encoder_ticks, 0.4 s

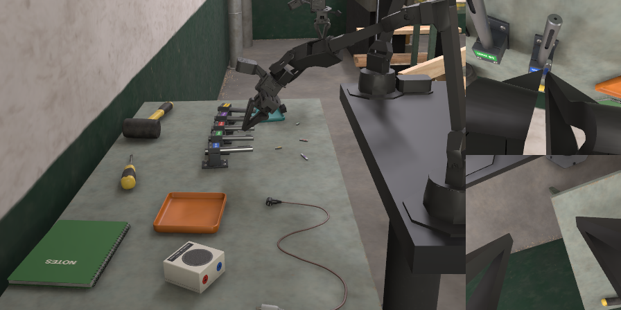R joints 29 -21 111 1 89 33, 276 -345 198, 0 3 -100, 8 100 3, 66. L joints 35 12 102 -38 41 64, 513 254 103, 63 5 -78, -9 100 -1, 4. Camera 444 1518 541, 7 -92 -38, -100 -6 -4
2378,1808,3312,2064,3065,2429,66,2445,2185,3203,1620,2512,2771,4

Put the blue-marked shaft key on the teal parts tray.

2378,1808,3312,2064,3065,2429,66,2460,2185,3189,1627,2510,2756,0
